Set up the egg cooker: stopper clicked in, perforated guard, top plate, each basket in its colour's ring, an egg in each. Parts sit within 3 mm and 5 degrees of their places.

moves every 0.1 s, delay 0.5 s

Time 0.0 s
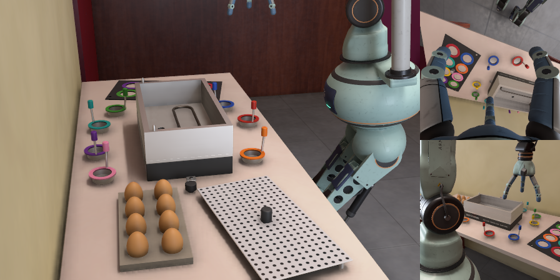C524 R532577699499600499500499400142t500418647i571541647m429541647e610480682

hold
B502502501
B508506505
B516513509
B525520514
B532525518
B537530521
B540533523
B542534524
B544535525
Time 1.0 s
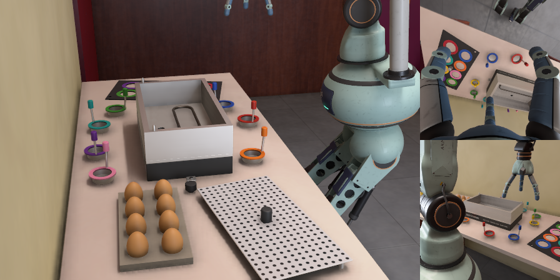C524 R525577693499600499502499400142t500418647i571541647m429541647e604480677

B543535524
B540533522
B536529521
B530525518
B524520514
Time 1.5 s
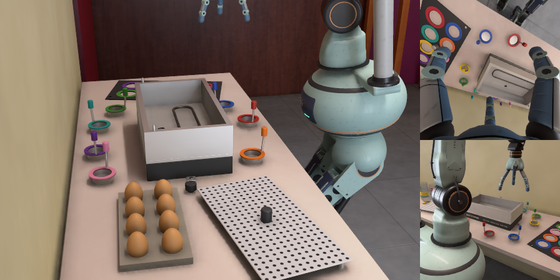C524 R502577666499600499511499401142t500418647i571541647m429541647e582480657

B518514510
B510508506
hold
hold
hold
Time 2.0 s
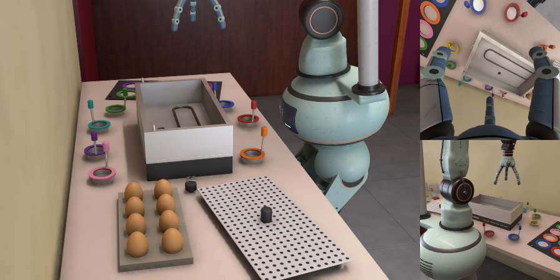C524 R485577642500600499518500402142t500418647i571541647m429541647e566480639

hold
hold
hold
hold
R500491500t500504500i496498500m504498500
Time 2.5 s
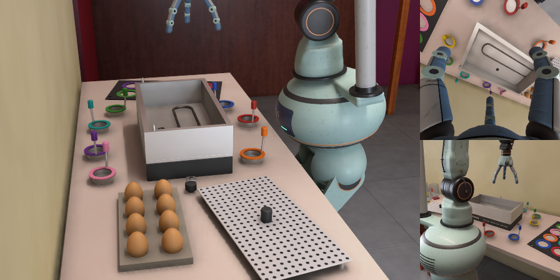C524 R484577639499600499520499402142t500418647i571541647m429541647e564480637

R500479500t500512500i490494500m510494500
R500465499500501500500i490494500m510494500
R500454497500503500500t500510499i491495499m509495499
R500450489500507500500t500506500i491495500m509495500
R501455480500511500500t500505500i490495500m510495500
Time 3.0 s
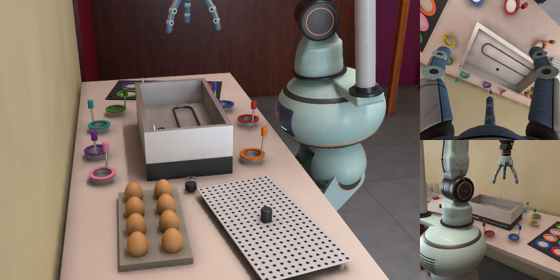C524 R483576638499600499520499402142t500419647i570540647m430540647e564480637

R500464467500513500500t500505500i490494500m510494500
R500476456500514499500t500507500i490494500m510494500
R500489449500515499500t500508500i490494500m510494500
R500500447500515500500t500508500i490494500m510494500
R501509448499515500500t500508500i490494500m510494500
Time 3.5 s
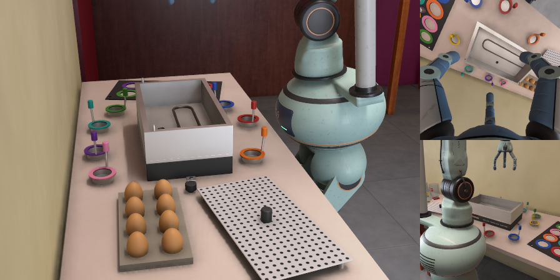C524 R484552634499600499509500400111t500434647i554531647m446531647e571479637

R501516448499514500500t500509500i490494500m510494500
R501521449499514500500t500509500i489494500m511494500
R500524450499515500500t500511500i489494500m511494500
R501527453499515500500t500512500i495497500m505497500
R501530454499514500500t500512500i495497500m505497500
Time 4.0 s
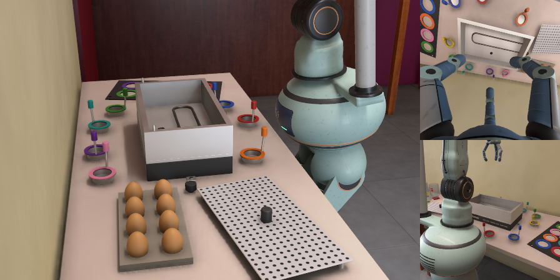C524 R484547607499600501482500402080t500446647i539522647m461522647e566480637

R501533455499514500500t500512500
R501534456499515500500t500504499i493496498m507496498
R501536459499515501500t500512496i483490493m517490493
R500538460499514501500t500504499i495497498m505497498
R500540462499514500500t500510498i492495497m508495497
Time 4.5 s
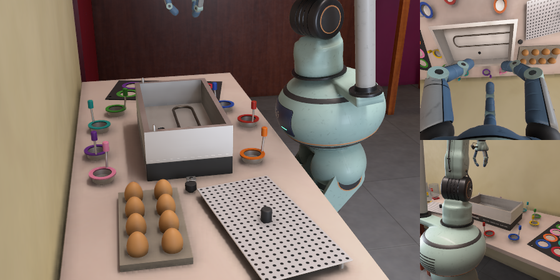C524 R484560581500600501456501410050t500463647i527516647m473516647e554482630

R501542464499515500500t500497502i510506504m490506504
R501543467499515500500
R501544469499514500500m491505503
R501547472499514500500
R500548476499514501500
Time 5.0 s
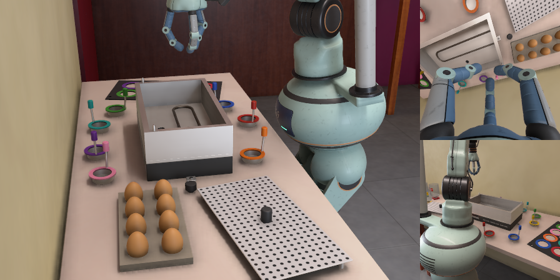C524 R484579559500600501433501426024t500475645i515509643m485509643e543489616

R500550480499514501500
R501550484499513500500
R501552489499510500500
R500552494499507500500
R500552498
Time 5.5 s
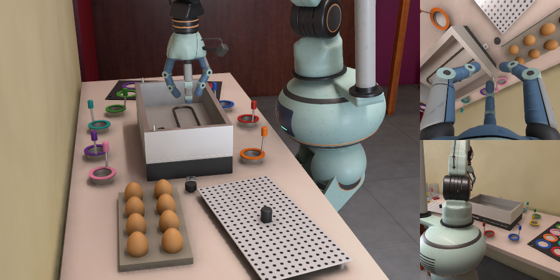C524 R484604542500600501415501447040t500472646i524514647m476514647e533499600

R500548500
R500537500
R500524500
R500512500
hold
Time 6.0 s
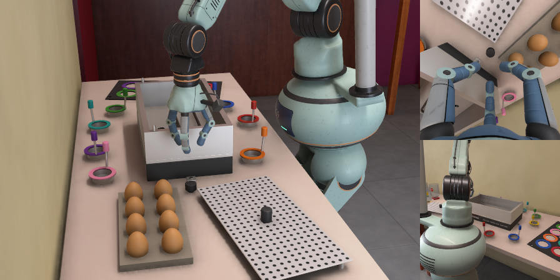C524 R484632537501600500407501462040t500472646i525514647m476514647e524513588

hold
hold
hold
hold
hold
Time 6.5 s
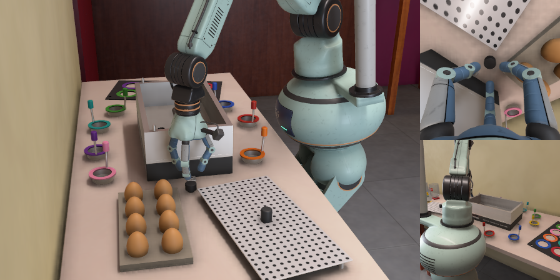C524 R484644537500600500407500462040t500472646i525514647m476514647e521520585

R501508500
R502515500
R502519500
R501519500
R500515500
R500510500
R500505500
R500502500
hold
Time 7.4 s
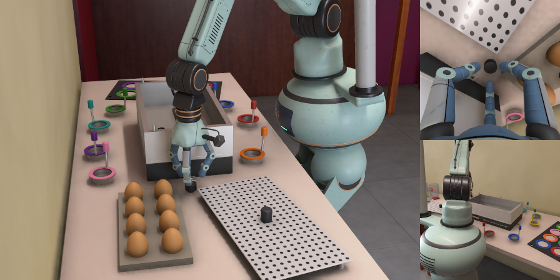C524 R485651536500600500407500462040t500472646i525514647m476514647e519524582

hold
Rt500506500i494497500m505497500
Rt500504500i496498499m504498499
Rt500512496i483490493m516491493
Rt500505500i495497500m504498500
Ri501500502m499501502
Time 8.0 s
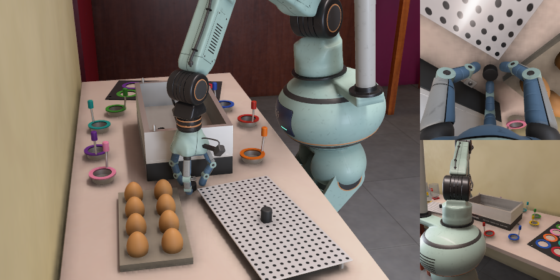C524 R485655536500600500407500462040t500472646i525514647m476514647e519526582

Rt500508497i490494495m510495496
Rt500519489i475485482m525485483
Rt500526484i467481473m533480473
R500499500m532481474
R500493500t500525485m532481474
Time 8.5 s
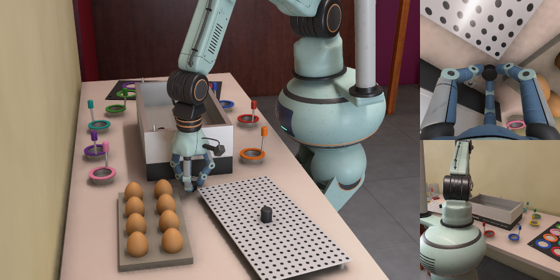C524 R485654536500600500407500462026t500479646i518511647m481511646e519526582

R500485500
R500473500i468483475
R500463500
R500455500500501500500
R499450502
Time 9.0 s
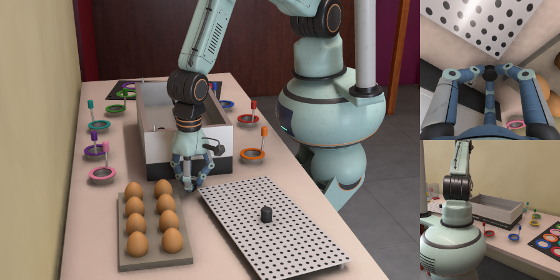C524 R485653537500600500407500462021t500481645i516509644m484510645e519525582

R496450509501502500500
R493454517501503500500
R489462528500504500500
R486470537500504500500
R484481544501504500500
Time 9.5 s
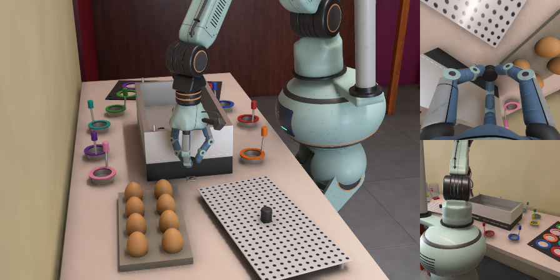C524 R485632537500600499407500463021t500481645i516509644m483510645e525512589

R483489547501504499500
R483497548500504499500
R483502548500504500500
R482507548501503500500i467483475m533482474
R482510548501503500500
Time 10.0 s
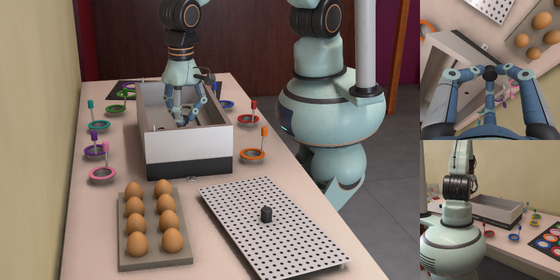C524 R479613554500600500405499469021t500481645i516509644m483510645e529500603

R483514547501504500500
R484517545501504500500
R484521543501504500500
R486523537500503501500
R491522527500502501500
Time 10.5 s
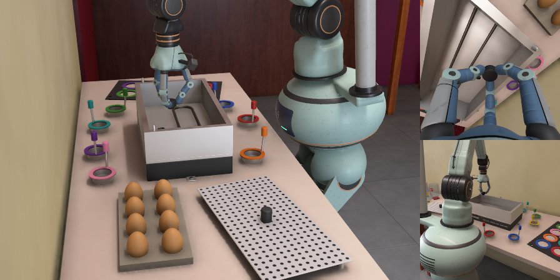C524 R469615580501600499403500476021t500482645i516509645m484510645e526497615

R495516514
R498508505501501500500
hold
hold
hold
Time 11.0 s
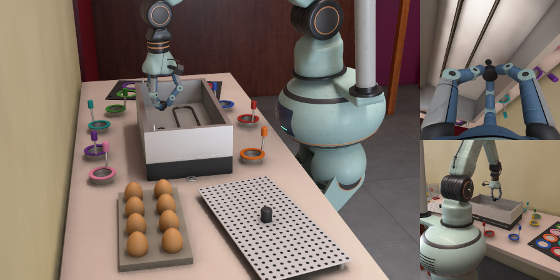C524 R462626602500600499402500482021t500482645i516509645m484510645e519501622

hold
Ri467484475m533481473
hold
R500501500
hold
R500500500
R500501500
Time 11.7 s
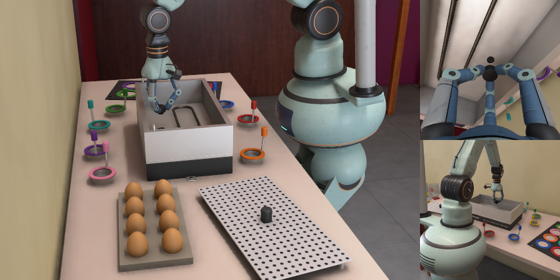C524 R461628603500600500401500483021t500482645i516509645m484510645e517502622

R500510500
R499520500
R499523500
R499520500
R500514500
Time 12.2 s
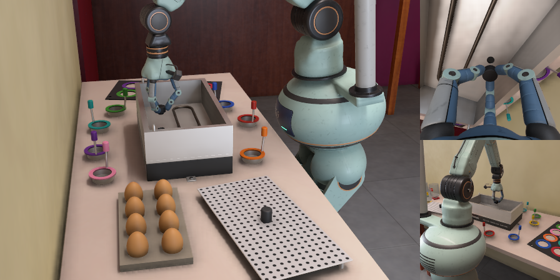C524 R461629603500600500401500483021t500482645i516510645m484510645e517502622

R500510500
R500508500
R500508500
R500508500
R500509500
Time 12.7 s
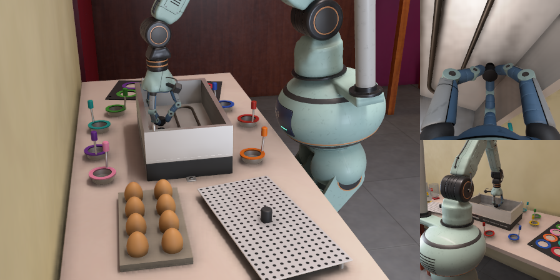C524 R461639603500600500401500483021t500482645i516510645m484510645e511508620

R500512500t500523487i466485475
R500514500t500524485i469481475m532481475
R501516500
R500517500
R501518500
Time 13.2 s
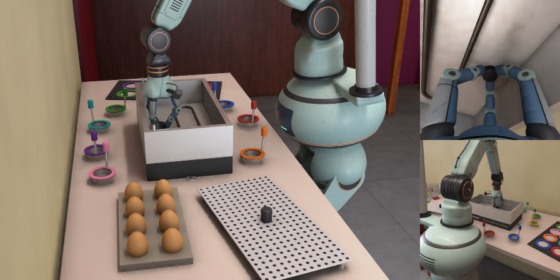C524 R461642603500600500401500483021t500482644i516510644m484510644e510510619

R501517500i469483477m532482477
R501513500
R501508500
R501504500
R501501500
R501501500
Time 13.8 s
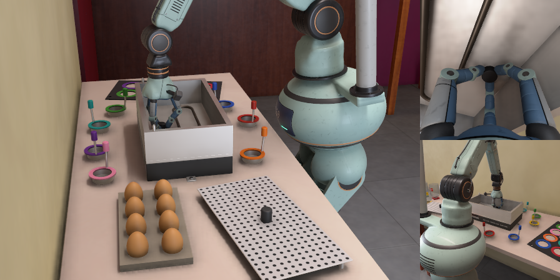C524 R461643603499600500401499483021t500481643i515509643m483509643e509510619

hold
hold
R500501500t500513494i483490490m518490490
R500500500t500499500i499500500m501500500
R501500500t500498500i501501500m498501500
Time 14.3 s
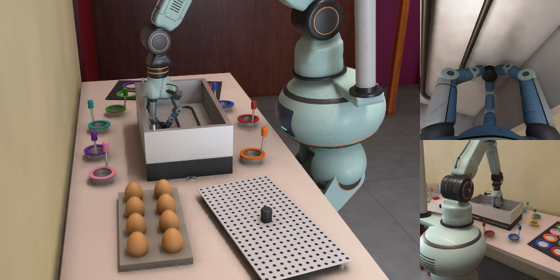C524 R461642603500600500401500483021t500481643i515509644m483509644e510510619

R501500500i501501500
R500499500
R500497500
R500492500
R500484500m501499500
R501470500
R502458498t500498501i503502501m498502501
R507455488t500496502i505503502m496503502
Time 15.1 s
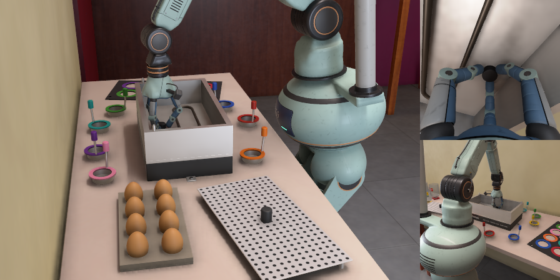C524 R461642603500600500401500483027t500478644i518510644m481511644e510509619

R514458477t500495502i505503502m496503502
R521468466t500496502
R525479459
R527488455i501501500m499501500
R529494454
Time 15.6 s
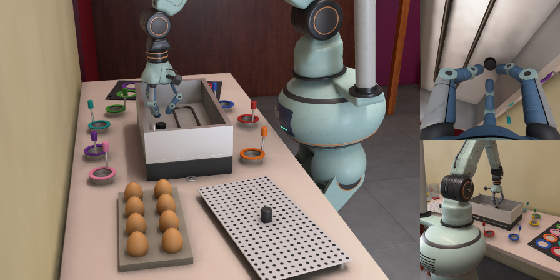C524 R462626602500600500401500483028t500478644i519511645m480511645e520500621

R529499454
R529502453i501500500
R529505452499500500500
R529507453
R529508453
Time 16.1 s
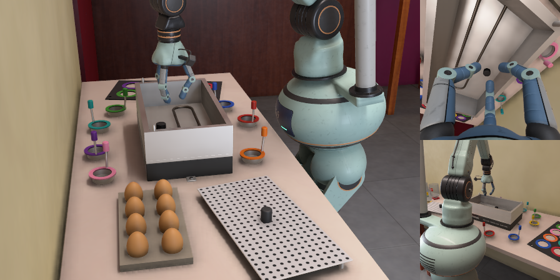C524 R474613581500600501401500483037t500473647i523513646m477513646e531494615

R528509454
R529511453
R528512455
R528513456
R528515455
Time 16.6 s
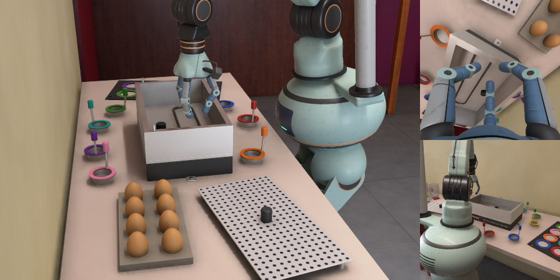C524 R490615555500600501401500483038t500473647i524514646m477514646e534497603

R528516454
R528517455
R528518455
R526519457
R526522458
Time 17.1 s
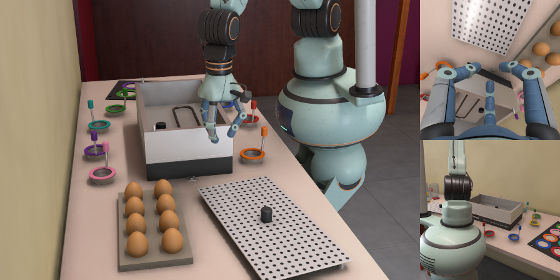C524 R506621529500600501401500483038t500473647i524514646m477514646e537505587

R524523461499500501500
R517520473
R510517484
R504509493
hold
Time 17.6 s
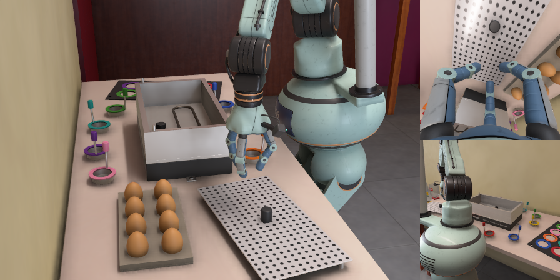C524 R521631504500600501401500483038t500473647i524514646m477514646e543520570

hold
hold
hold
hold
hold
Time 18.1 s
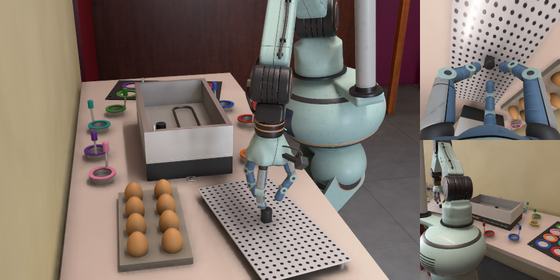C524 R527639494499600500401499483038t500473647i524514646m477514646e545528563

R500507501
R501515501
R501519500
R500519500
R500515501
R500510500
R500506500
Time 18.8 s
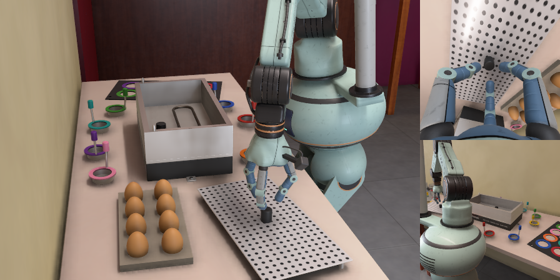C524 R527641494499600500401499483038t500473647i524514646m477514646e545529562

R500502500
hold
hold
Rt500511500i490495500m509495500
Rt500507498i491495497m509495497
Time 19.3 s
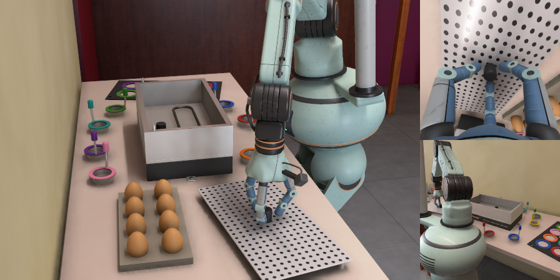C524 R528650494499600500401499483038t500473647i524514646m477514646e544533560

Rt500503500i497498500m502498500
Rt500501501i497498501m503498501
Rt500498501i502501501m501499502
Rm503498500
Rt500509496i489494495m510495495
Rt500520490i476486486m521488486
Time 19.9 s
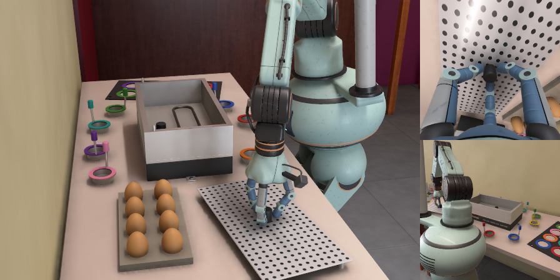C524 R528650494499600500401499483023t500480646i517510645m484510645e544533560

Rt500527485i468481476m530483476
Rt500521489i474485483m524486483
R500496500t500517492i479487487m520489487
R500489500
R500478500i478487486m521488486
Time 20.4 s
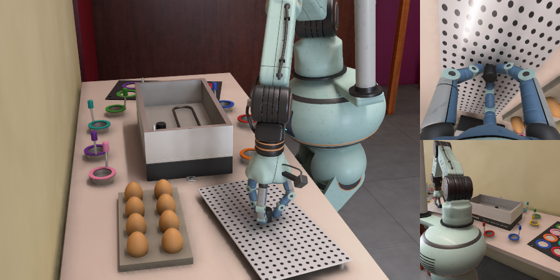C524 R528650494499600500401499483020t500481646i516509646m486508646e544533560

R500465500t500519490i476485484m522487485
R499454501t500521489i474484482m524486483
R498447503
R495449511500501499500t500520489i475485483m523487484
R490454521501502499500
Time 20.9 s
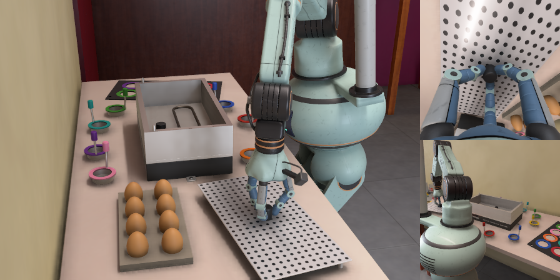C524 R528645494499600500401499483018t500482646i515509646m486508645e545530561

R484461530501502500500t500519490i476486484m522487485
R481469537500502500500
R479473542500502500500
R479479544501502500500
R478484545501502500500
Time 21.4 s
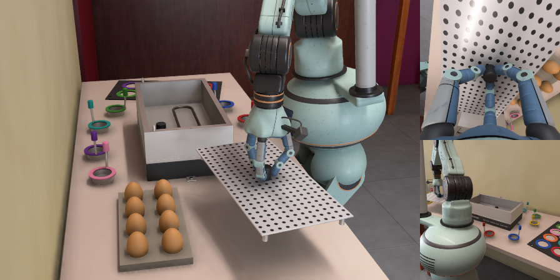C524 R525620499500600500401500484018t500482646i515509646m486508645e546515572

R477486546501502500500
R477488546501502500500i477485485m522488486
R478491547500502500500
R478493546500502500500
R477494548501503500500
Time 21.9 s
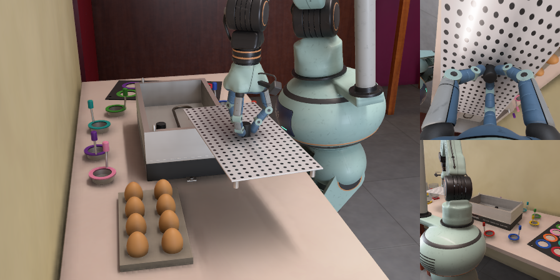C524 R514607521500600500401500488018t500482646i515509646m486508645e543500590

R476496548
R477497547501502500500
R477498546501502500500
R477499547501502500500t500518491i478486485m521488487
R477501547500502500500
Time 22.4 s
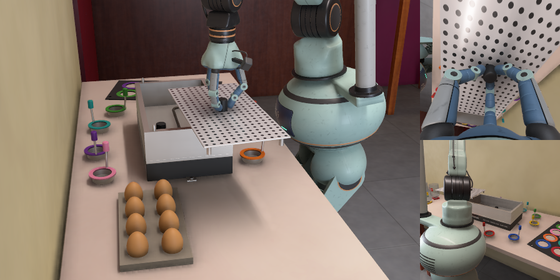C524 R502603547500600499400500492018t500482646i515509646m486508645e543491607

R477502547500502500500
R477503547501502501500
R477505547501502501500
R478508545501502500500m520489487
R479510543501502500500
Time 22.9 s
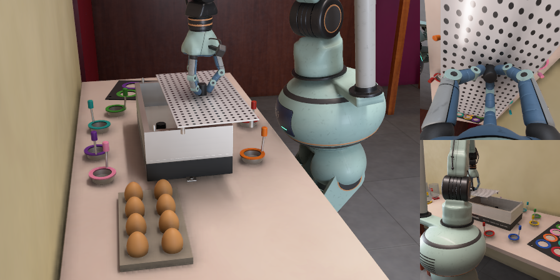C524 R490603573500600499400500496018t500482646i515509646m486508645e542488619

R482512536t500517491
R489512523i479486486
R495508511
R498503504
R500500501500501500500
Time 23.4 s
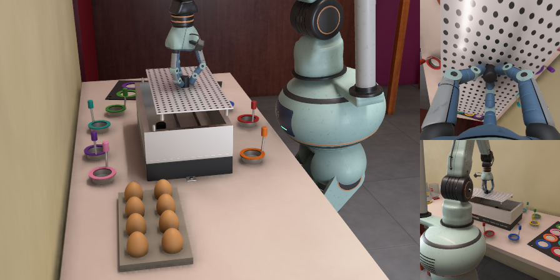C524 R477607599500600500400500500018t500482646i515509646m486508645e538488626

hold
R500498499
hold
hold
hold
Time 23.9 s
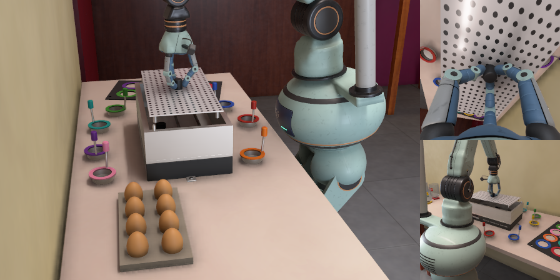C524 R474611606500600500400500500018t500482646i515509646m486508645e535490627

R500502500500499500500
R500506501499498500500
R500512501
R500518500
R500526500
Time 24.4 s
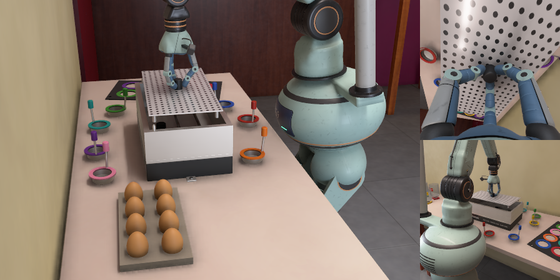C524 R474611605500600500400500501018t500482646i515509646m486508645e535490627

R500531500
R500530500
R500525500
R501519500
R501513500i478486485
